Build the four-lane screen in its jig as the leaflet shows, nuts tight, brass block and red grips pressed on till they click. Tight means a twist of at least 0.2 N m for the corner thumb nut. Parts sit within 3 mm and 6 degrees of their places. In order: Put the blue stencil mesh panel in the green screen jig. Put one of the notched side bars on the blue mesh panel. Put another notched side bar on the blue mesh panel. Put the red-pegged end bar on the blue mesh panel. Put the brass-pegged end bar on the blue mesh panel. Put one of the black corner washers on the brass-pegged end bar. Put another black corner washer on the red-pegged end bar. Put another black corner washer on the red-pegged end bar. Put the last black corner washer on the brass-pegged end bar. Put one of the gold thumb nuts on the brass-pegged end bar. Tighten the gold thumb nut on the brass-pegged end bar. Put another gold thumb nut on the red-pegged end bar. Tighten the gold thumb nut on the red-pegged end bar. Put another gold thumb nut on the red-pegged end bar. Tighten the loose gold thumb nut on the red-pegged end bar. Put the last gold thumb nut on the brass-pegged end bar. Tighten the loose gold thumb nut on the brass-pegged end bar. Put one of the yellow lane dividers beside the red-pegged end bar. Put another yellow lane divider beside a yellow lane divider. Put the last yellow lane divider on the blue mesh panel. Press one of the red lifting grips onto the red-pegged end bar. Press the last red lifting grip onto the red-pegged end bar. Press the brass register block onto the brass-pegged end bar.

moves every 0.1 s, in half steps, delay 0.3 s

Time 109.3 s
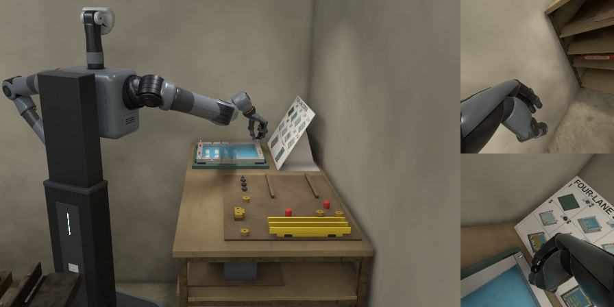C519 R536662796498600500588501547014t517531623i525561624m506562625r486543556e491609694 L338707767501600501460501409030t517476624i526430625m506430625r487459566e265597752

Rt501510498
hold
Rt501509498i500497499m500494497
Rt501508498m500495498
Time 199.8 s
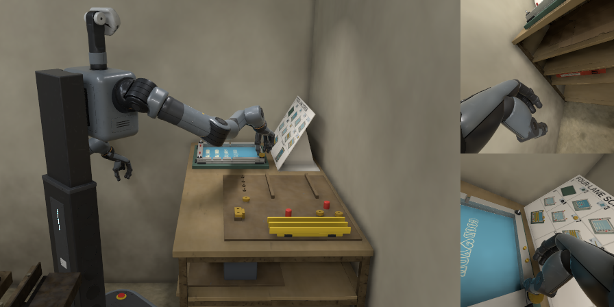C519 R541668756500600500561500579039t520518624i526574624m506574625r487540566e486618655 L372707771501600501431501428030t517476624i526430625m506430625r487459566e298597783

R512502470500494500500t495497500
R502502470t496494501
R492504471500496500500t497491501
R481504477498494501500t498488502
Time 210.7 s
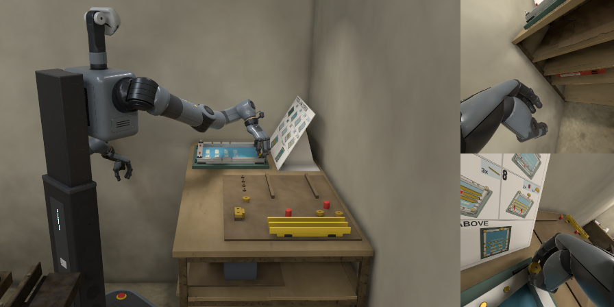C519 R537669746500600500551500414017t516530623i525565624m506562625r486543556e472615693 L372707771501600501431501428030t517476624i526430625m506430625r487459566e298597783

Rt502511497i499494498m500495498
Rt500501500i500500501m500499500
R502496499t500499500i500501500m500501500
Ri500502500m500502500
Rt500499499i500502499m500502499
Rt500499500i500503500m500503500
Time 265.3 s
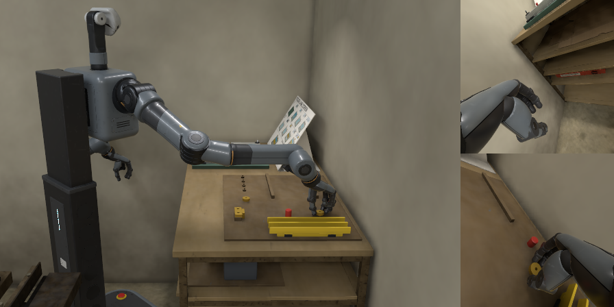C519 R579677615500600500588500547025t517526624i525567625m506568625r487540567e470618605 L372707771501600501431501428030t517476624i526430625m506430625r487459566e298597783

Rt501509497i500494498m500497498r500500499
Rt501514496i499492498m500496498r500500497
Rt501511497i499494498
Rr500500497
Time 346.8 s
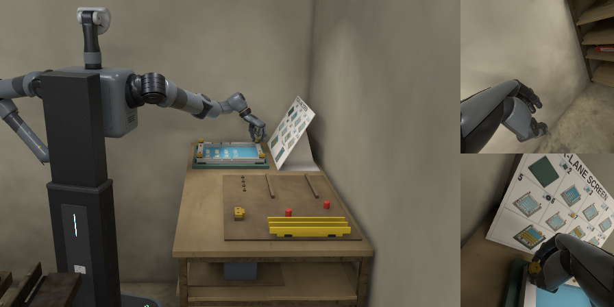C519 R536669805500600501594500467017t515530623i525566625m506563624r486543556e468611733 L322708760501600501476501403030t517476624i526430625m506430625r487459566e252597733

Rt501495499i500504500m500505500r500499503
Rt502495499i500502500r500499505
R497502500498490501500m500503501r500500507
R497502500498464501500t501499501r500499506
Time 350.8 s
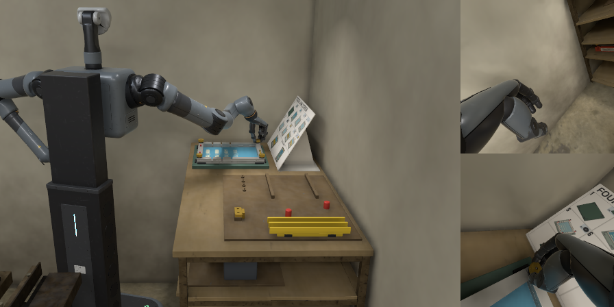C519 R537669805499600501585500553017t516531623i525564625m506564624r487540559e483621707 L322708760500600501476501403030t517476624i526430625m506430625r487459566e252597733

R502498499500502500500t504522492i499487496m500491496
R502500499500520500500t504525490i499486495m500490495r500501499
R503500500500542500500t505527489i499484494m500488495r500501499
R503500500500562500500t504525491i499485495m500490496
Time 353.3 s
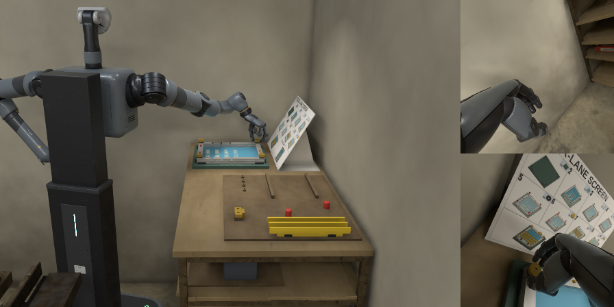C519 R537669805500600500594500467030t516523624i526570625m506569624r487542559e466610736 L322708760500600501476501403030t517476624i526430625m506430625r487459566e252597733

R500500497501428502500
R500500497501416502500
R499498498500412500500
R499500498500412500500
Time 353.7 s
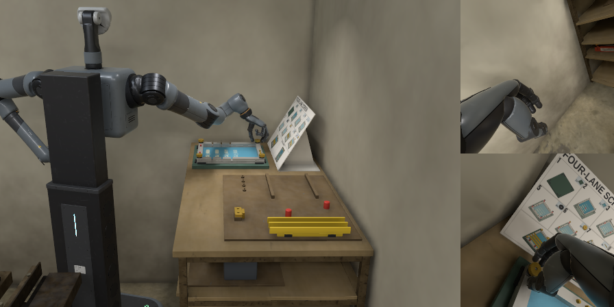C519 R537669805500600500600500504030t517523623i526570625m506570625r487540566e474619722 L322708760500600501476501403030t517476624i526430625m506430625r487459566e252597733

R502500499501412502500
R502500499502410503500
R503498500501410502500
R502500499501414502500
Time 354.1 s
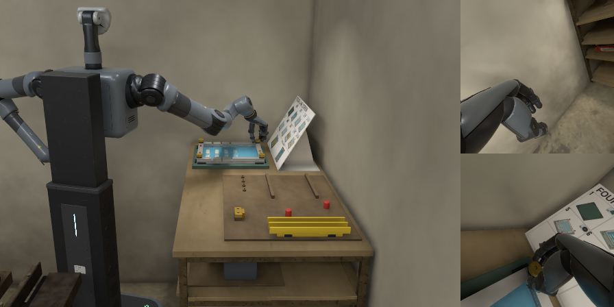C519 R537669804500600499577500564031t517523623i526570625m506570624r487540566e483622706 L322708760500600501476501403030t517476624i526430625m506430625r487459566e252597733

R503500500501416502500
R503498500501422502500
R500498503501450502500
R498498501501480502500
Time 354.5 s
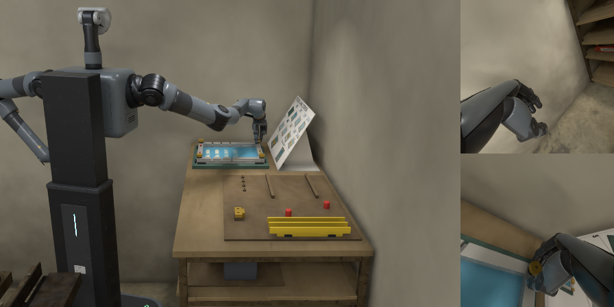C519 R537669804500600499521501598031t517523623i526570625m506570624r487540566e487617704 L322708760500600501476501403030t517476624i526430625m506430625r487459566e252597733

hold
R499498498
hold
hold
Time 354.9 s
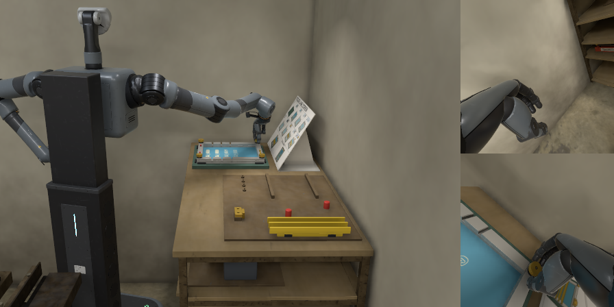C519 R537669804500600500490500599031t517523623i526570625m506570624r487540566e485610714 L322708760500600501476501403030t517476624i526430625m506430625r487459566e252597733

Rt500502500i500497500m500498500
R498498501t500505500i499494500m500496500
Rm500496500
R499500498t500504500i499494500m500496500
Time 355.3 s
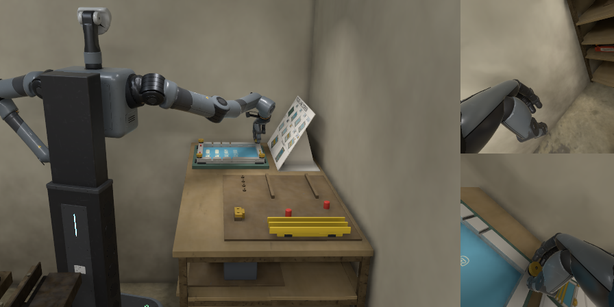C519 R537669804500600500490500600030t517523623i526570625m506570624r487540566e485610714 L322708760500600501476501403030t517476624i526430625m506430625r487459566e252597733

Rt500504500i500499499m500496500
R502502499500504500500t500499500m500496500
R502502499500522500500t500501500i500496499m500500499
R502500499500544500500t501511497i499490498m500496498r500500499
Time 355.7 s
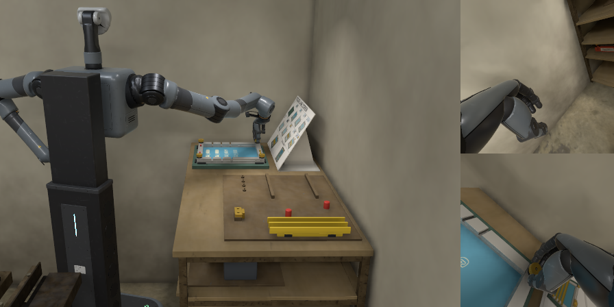C519 R537668805500600500490500600022t517528624i525566625m506566624r487540566e485610713 L322708760500600501476501403030t517476624i526430625m506430625r487459566e252597733

R500500497500564500500t502522493i499486496m500492496r500500497
R499500498500576500500t504530489i499483495m500487495
R498500501500584500500t504528489r500500497
R498500501500586500500r500500497
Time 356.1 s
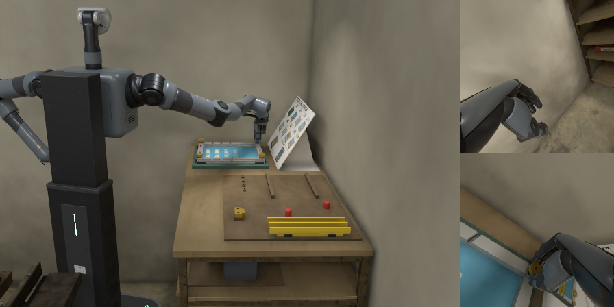C519 R537669805500600500520500598019t516529623i525564625m506564624r487540565e487615705 L322708760500600501476501403030t517476624i526430625m506430625r487459566e252597733

R500500500502588499500t506527489
R500500500500584497500m500486494r500500497
R502500499499554498500
R502500499500520500500t505526490r500501497
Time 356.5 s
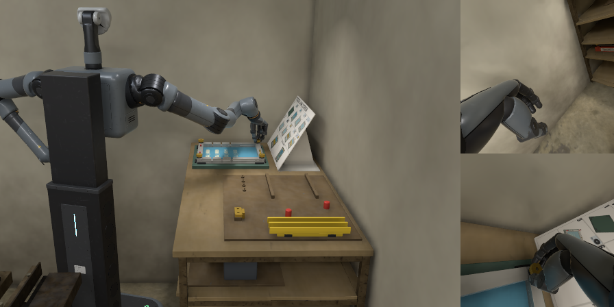C519 R536669805499600500569500573017t514531623i525563625m506565624r487540562e486619703 L322708760500600501476501403030t517476624i526430625m506430625r487459566e252597733

R500500497500504500500t504524491i499486495m500487495
Rt505525491r500501498
R502500499500502500500t505526490i499485495m500486494r500501498
R502500499498518501500
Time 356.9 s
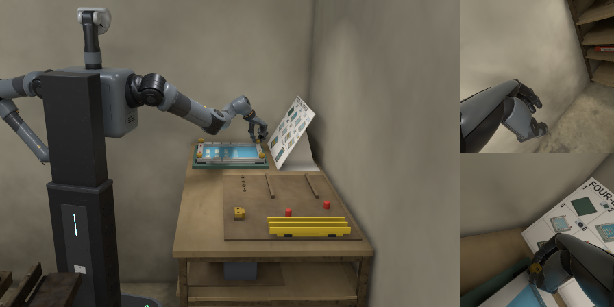C519 R536669805500600501589499546017t516531623i525563625m506565624r487541559e482622708 L322708760500600501476501403030t517476624i526430625m506430625r487459566e252597733

R502500499498540501500r500501499
R502500499500562500500e477490551
R502500499500574500500t503521493i499488496m500490496
R500500500500572500500t503518494i499489496m500491496
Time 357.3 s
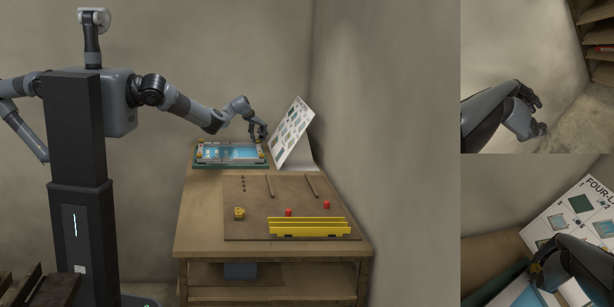C519 R536669805500600500595500533017t517530623i525563625m506564624r486542556e480622712 L322708760500600501476501403030t517476624i526430625m506430625r487459566e252597733

R500502500500564500500
R500502500498554501500t503522492i499488496m500489495e449442581
R499500498497532500500t504525491i499488496m500488495
R499500498499512498500t505527490i499486495m500486494
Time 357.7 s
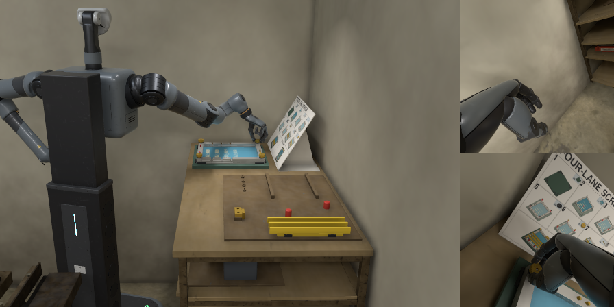C519 R537669805500600501599500486017t517530623i525562625m506565624r486543556e474618723 L322708760500600501476501403030t517476624i526430625m506430625r487459566e252597733

hold
hold
R498498497t504520493i499490497m500489496
Rt501507498i500496499m500496499
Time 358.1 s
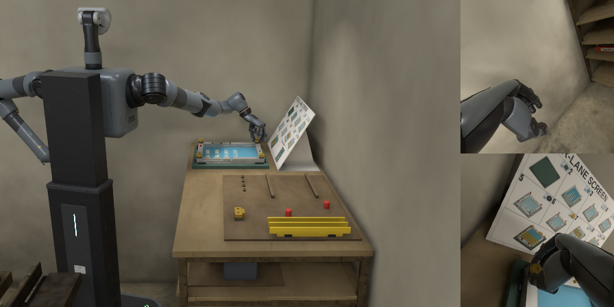C519 R537669805501600500594499466016t516530623i525562625m506565624r486543556e466610735 L322708760500600501476501403030t517476624i526430625m506430625r487459566e252597733

R499498498t500499500i500501500m500501500
Rt500499500i500501500m500501500
Rt500499500i500502500m500502500
Rt500499500i500502500m500502500
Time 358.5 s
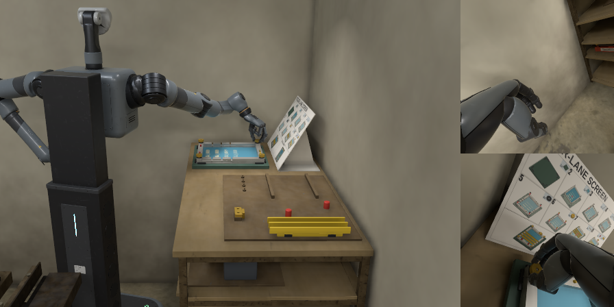C519 R537669805501600500594499466018t515529623i525562625m506565624r486543556e467610735 L322708760500600501476501403030t517476624i526430625m506430625r487459566e252597733

Rt500496500i501505500m500504500r500499502
R500500500501496502500t501495500i501506499r500499505
R498502501501474502500t501497500i500504499m500501500r500497506
R499502498500452500500i500501500r500498506e544552430
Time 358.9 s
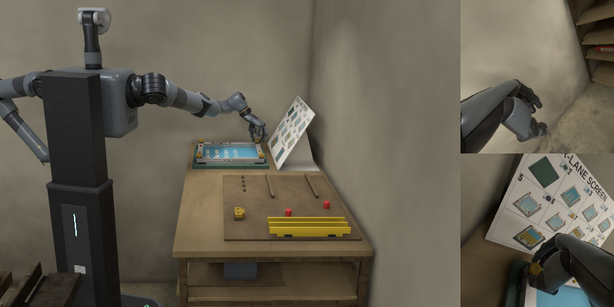C519 R537669805500600500594500466023t515527623i525566625m506568624r486543556e467610735 L322708760500600501476501403030t517476624i526430625m506430625r487459566e252597733

R502500496500440500500r500499505
R503498498501430502500r500500504
R500500497501420502500
R499500498501414502500m500501500
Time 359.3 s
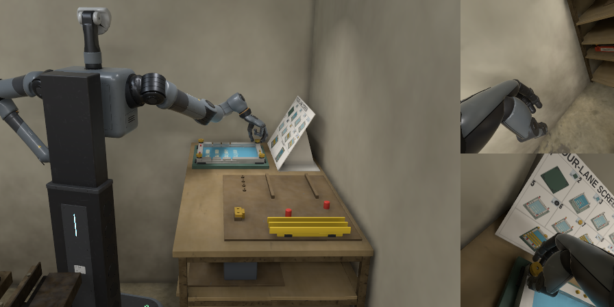C519 R536669805500600500600500490030t516524623i526570624m506570624r487540563e472616727 L322708760500600501476501403030t517476624i526430625m506430625r487459566e252597733

R499500498501414502500
R502500499503414500500
R502498499503422500500
R500498500503454500500
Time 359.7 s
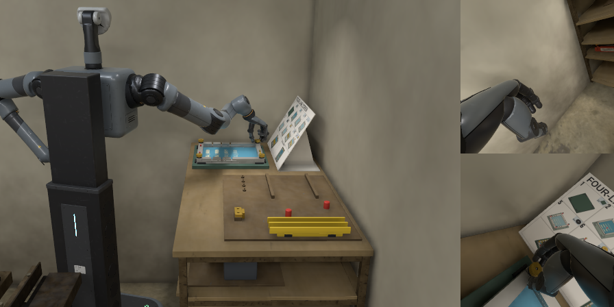C519 R536669805500600500587501548030t516524623i526570625m506570624r487540566e481622710 L322708760501600501476501403030t517476624i526430625m506430625r487459566e252597733

hold
hold
R500500500500500500500
hold
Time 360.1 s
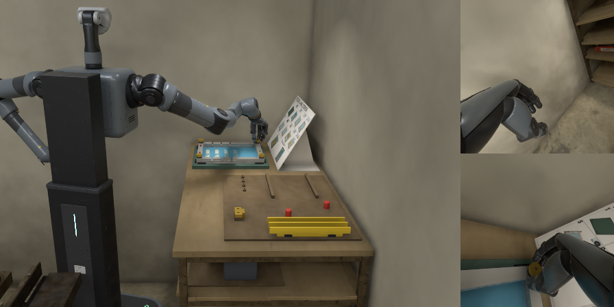C519 R537669804500600501558499581030t516524623i526570625m506570624r487540566e486620702 L322707760500600501476501403030t517476624i526430625m506430625r487459566e252597733

hold
Ri500499500
R500500500498500501500t500504500i500495500m500495500
R500498500
R500500500i499495500m500495500
Rt500503501i500499500m500495500
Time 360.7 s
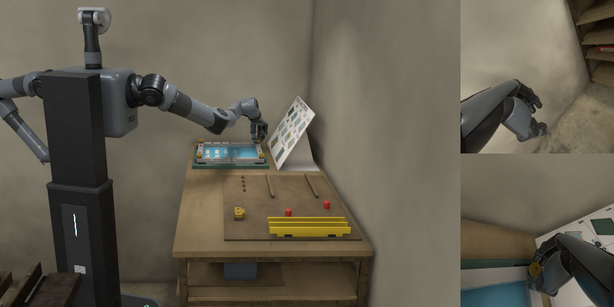C519 R537669805500600501558499582030t516524623i526570625m506570624r487540566e486620702 L322708760500600501476501403030t517476624i526430625m506430625r487459566e252597733

Rt500503500m500495500
Rt500499500m500495500
Rt501509497i499493498m500496498r500500499
Rt502517495i499489497m500493496r500500497
Rt503523492i499486496m500490495
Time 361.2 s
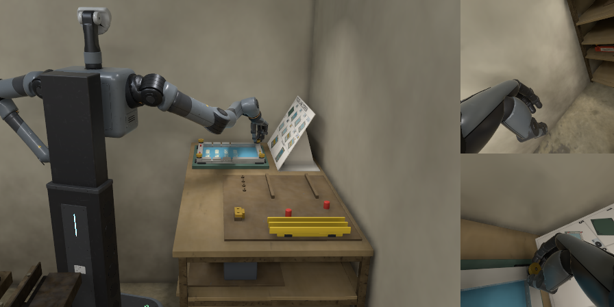C519 R537668805500600500558500582021t516528624i525566625m506564625r487540566e486619703 L322708760500600501476501403030t517476624i526430625m506430625r487459566e252597733

R499500498500502500500t502519494i499488497m500492496r500500497
R499500498500508500500r500500497
R499500498500518500500r500500497
R499500498500526500500t503521493i499487496m500490496r500500497
R500500500500532500500t505524492i499486495m500489495r500500497e496502508
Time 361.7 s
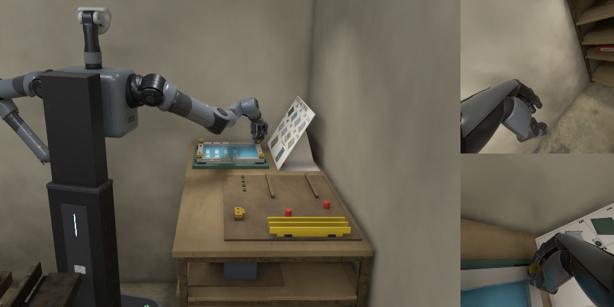C519 R537669805500600500559500581017t516530623i525565625m506562624r487540563e486619702 L322708760500600501476501403030t517476624i526430625m506430625r487459566e252597733

R500500500500534500500t506526490i499484494m500487494
R500500497500534500500i499485495r500501498
R500500500500534500500
R500500500497534500500t508526490r500501499
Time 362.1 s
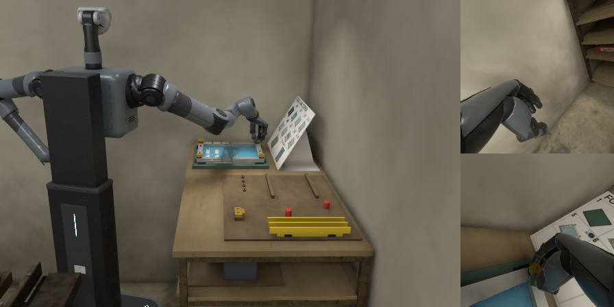C519 R537669805500600501574500567017t514530623i525564625m506563624r487540559e485620703 L322708760500600501476501403030t517476624i526430625m506430625r487459566e252597733

R499498498497522500500
R499500498500508500500r500501499
hold
hold
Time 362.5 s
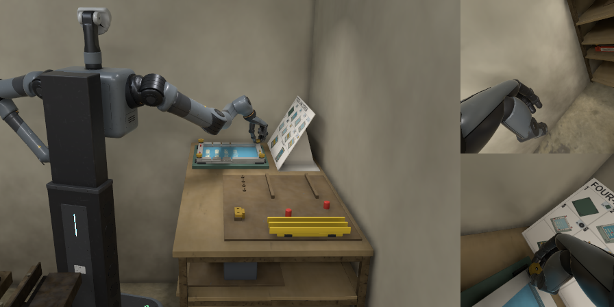C519 R537669805500600500588500548017t513530623i525564625m506563624r487541557e482621707 L322708760500600501476501403030t517476624i526430625m506430625r487459566e252597733

R502500499500516500500
R500500500500532500500
R500500500497546500500t509527490r500501500
R500500500497556500500
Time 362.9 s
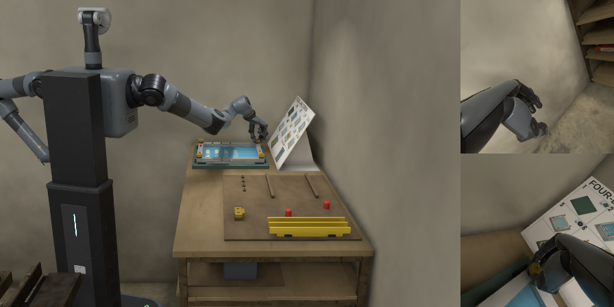C519 R537669805500600501589500545017t514530623i525564625m506563624r487542557e482622708 L322708760500600501476501403030t517476624i526430625m506430625r487459566e252597733

R500500500500560500500
R500500500500556500500
R500500500499536498500
Rt511527490
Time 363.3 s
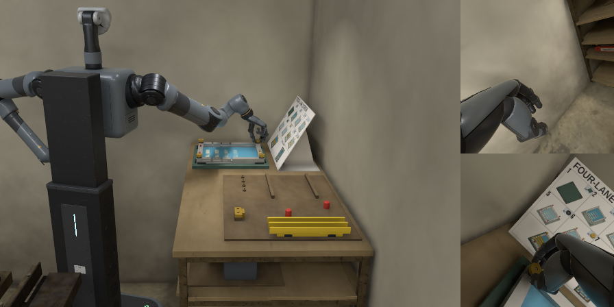C519 R537669805499600501600501505017t514530623i525563625m506563624r486543557e476620719 L322708760500600501476501403030t517476624i526430625m506430625r487459566e252597733

R500498500500502500500
hold
R500500500500502500500
R500500503500512500500
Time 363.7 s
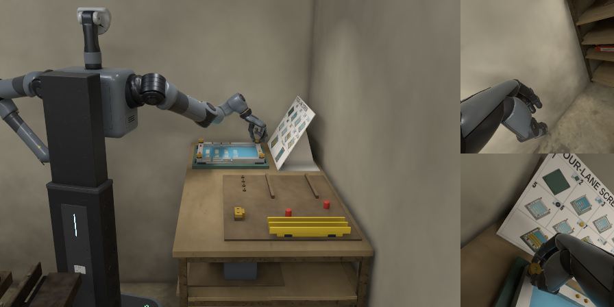C519 R537669805500600500599500490016t513530623i525563625m506563624r486543557e473618724 L322708760500600501476501403030t517476624i526430625m506430625r487459566e252597733

R500500503500522500500t512528489m500489495
R501500504500530500500
R501500504500534500500
R501500502500524500500
